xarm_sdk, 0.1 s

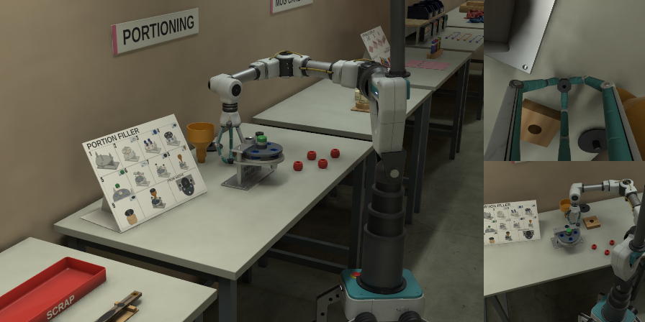R 595 -181 20, 0 0 -100, 83 -56 0, 25, tips 0 -19 198, 16 9 199, -17 10 199. Base. Camera 655 2280 900, -4 -94 -34, -100 4 0
arm.set_servo_cartesian([595.2, -180.8, 19.7, -179.9, 0.3, 55.7])
arm.set_gripper_position(120)
arm.move_thumb(0.0, -18.8, 198.0)
arm.move_index(16.0, 8.6, 198.9)
arm.move_middle(-16.6, 9.9, 199.0)
base.move(0.0, 0.0, 0.0)

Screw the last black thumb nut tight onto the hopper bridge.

arm.set_servo_cartesian([594.9, -180.2, 68.7, -179.9, 0.3, 59.8])
arm.set_gripper_position(50)
arm.move_thumb(0.0, -5.7, 193.9)
arm.move_index(-2.0, -1.2, 191.9)
arm.move_middle(1.9, -1.0, 191.8)
